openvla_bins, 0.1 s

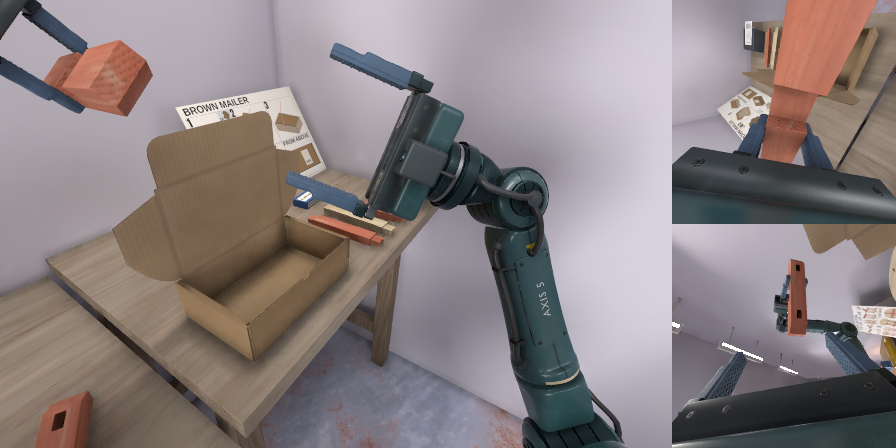R -15 -97 306, -93 -33 -17, -37 89 27, 110. L -281 -158 358, 32 29 90, -45 88 -12, 44. Base. Camera 468, 0 -86 -51

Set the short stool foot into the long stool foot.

128 128 128 128 128 128 255 151 128 128 138 138 125 79 128 128 128
